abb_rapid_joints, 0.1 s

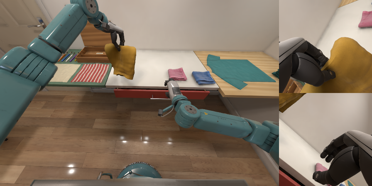R joints 53 46 -75 130 -24 -79 83, 532 -157 230, 65 -1 -76, 76 0 65, 34, tips 15 22 125, 21 71 126, 4 72 125. L joints 96 16 -54 53 67 -74 -5, 707 113 383, 5 -4 -100, -82 57 -7, 3, tips 18 -38 124, 22 -57 126, 5 -56 125. Torso joints 243. Base. Head 0 50. Camera 172 0 625, 64 0 -77, 0 -100 0
T_ROB_R: MoveAbsJ [52.9,46.3,-74.6,130.0,-23.6,-79.3,82.9], vmax, fine, tool0;
T_ROB_R: g_MoveTo 34.0;
T_ROB_R: Set_thumb [15.2,22.4,124.6];
T_ROB_R: Set_index [21.2,71.0,125.6];
T_ROB_R: Set_middle [4.2,71.7,125.4];
T_ROB_L: MoveAbsJ [96.4,15.6,-54.2,52.5,67.5,-73.6,-4.5], vmax, fine, tool0;
T_ROB_L: g_MoveTo 3.1;
T_ROB_L: Set_thumb [18.0,-38.5,123.9];
T_ROB_L: Set_index [21.8,-57.1,125.6];
T_ROB_L: Set_middle [5.2,-56.1,125.0];
Set_torso [243.2];
Set_base [0.0,0.0,0.0];
Set_head [-0.1,50.0];

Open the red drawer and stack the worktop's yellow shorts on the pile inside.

T_ROB_R: MoveAbsJ [48.8,46.6,-76.1,127.0,-30.2,-76.5,86.7], vmax, fine, tool0;
T_ROB_R: g_MoveTo 34.3;
T_ROB_R: Set_thumb [15.3,21.6,124.6];
T_ROB_R: Set_index [21.2,71.0,125.7];
T_ROB_R: Set_middle [4.2,72.0,125.9];
T_ROB_L: g_MoveTo 0.0;
T_ROB_L: Set_thumb [20.5,-75.3,103.7];
T_ROB_L: Set_index [18.9,-30.7,112.2];
T_ROB_L: Set_middle [5.0,-43.4,118.8];
